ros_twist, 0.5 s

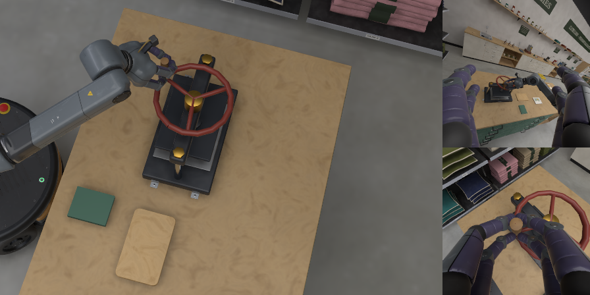R 575 -395 302, 64 6 -77, 10 -99 0, 0, tips 22 -9 176, 22 8 176, -22 11 176, -22 -10 178. L 483 16 688, 34 -93 -17, -82 -38 43, 151, tips 22 88 176, 22 -88 176, -22 -88 176, -22 88 176. Camera 139 -1211 1998, 25 30 -92, 86 -51 7

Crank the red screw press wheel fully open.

right_twist: {linear: {x: -0.109, y: -0.133, z: 0.000}, angular: {x: 0.00, y: 0.03, z: -0.10}}
right_gripper: {position: 0.000}
right_thumb: {thumb_x: 0.004, thumb_y: -0.008, thumb_z: 0.001}
right_index: {index_x: 0.000, index_y: 0.017, index_z: 0.005}
right_middle: {middle_x: 0.000, middle_y: 0.005, middle_z: 0.003}
right_ring: {ring_x: 0.000, ring_y: -0.006, ring_z: -0.006}
left_twist: {linear: {x: 0.000, y: 0.000, z: 0.000}, angular: {x: 0.00, y: 0.00, z: 0.00}}
left_gripper: {position: 0.151}
left_thumb: {thumb_x: 0.000, thumb_y: 0.000, thumb_z: 0.000}
left_index: {index_x: 0.000, index_y: 0.000, index_z: 0.000}
left_middle: {middle_x: 0.000, middle_y: 0.000, middle_z: 0.000}
left_ring: {ring_x: 0.000, ring_y: 0.000, ring_z: 0.000}
